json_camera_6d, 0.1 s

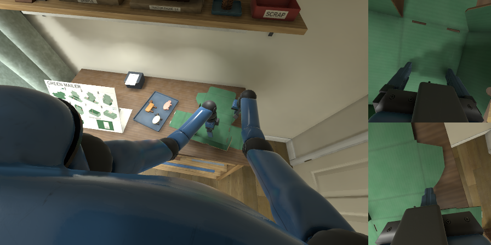R 349 -72 937, 8 27 96, 94 30 -16, 0. L 186 43 915, 24 55 80, -34 82 -47, 89. Base. Camera 834, 0 -50 -87
{"right": {"position": [0.349, -0.072, 0.937], "rotation": [0.331, -0.915, 0.232, 0.940, 0.299, -0.163], "gripper": 0.000}, "left": {"position": [0.186, 0.043, 0.915], "rotation": [0.910, 0.157, -0.383, -0.337, 0.817, -0.467], "gripper": 0.089}, "base": [0.000, 0.000, 0.000]}

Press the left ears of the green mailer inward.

{"right": {"position": [0.347, -0.067, 0.928], "rotation": [0.331, -0.915, 0.232, 0.940, 0.299, -0.163], "gripper": 0.000}, "left": {"position": [0.186, 0.050, 0.928], "rotation": [0.910, 0.155, -0.384, -0.337, 0.816, -0.470], "gripper": 0.090}, "base": [0.000, 0.000, 0.000]}
